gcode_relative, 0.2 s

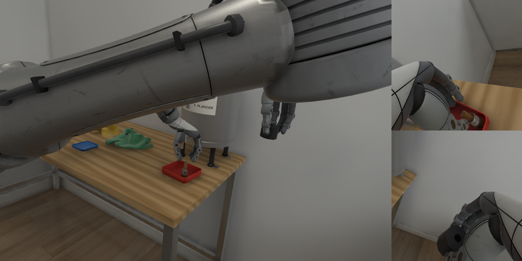R 653 -417 1072, 0 0 -100, 99 -12 0, 36, tips 14 26 134, 26 78 135, 7 77 135, -11 73 132. L 663 -144 893, 0 0 -100, -79 61 0, 30, tips 15 -29 134, 25 -75 135, 6 -75 135, -11 -75 131. Camera 39 -595 1226, 79 54 -29, 58 -81 10

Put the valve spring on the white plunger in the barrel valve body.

T1 G91 G1 X0.0 Y0.0 Z0.0 A0.0 B0.0 C0.0 S20.6
T2 G91 G1 X0.4 Y-0.4 Z-20.4 A0.0 B0.0 C0.0 S25.1
T2 M100 (thumb) -0.5 2.8 1.3
T2 M100 (index) -0.1 -0.1 0.9
T2 M100 (middle) 0.0 1.3 0.4
